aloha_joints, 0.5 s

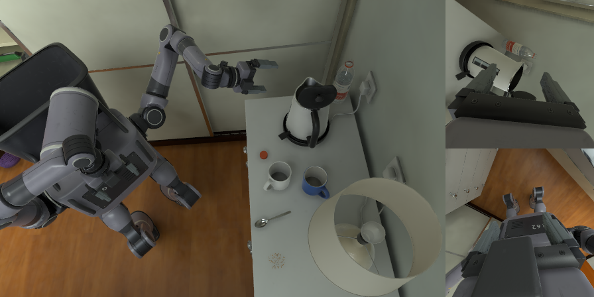R joints 156 1 -104 70 -24 104 -111, 279 18 1089, 0 0 -100, 0 -100 0, 94. L joints 38 126 -18 120 65 -82 -7, 327 603 1037, 42 79 -44, 13 43 89, 94. Torso joints 160. Camera 773 88 1843, -41 24 -88, 70 70 -13
[0.668, 2.192, -0.306, 2.098, 1.127, -1.423, -0.114, 1.00, 2.729, 0.020, -1.807, 1.229, -0.417, 1.808, -1.933, 1.00, 0.160]

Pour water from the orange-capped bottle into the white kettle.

[0.843, 2.231, -0.917, 2.005, 0.481, -0.863, -0.260, 1.00, 2.730, 0.019, -1.807, 1.228, -0.417, 1.808, -1.933, 1.00, 0.160]
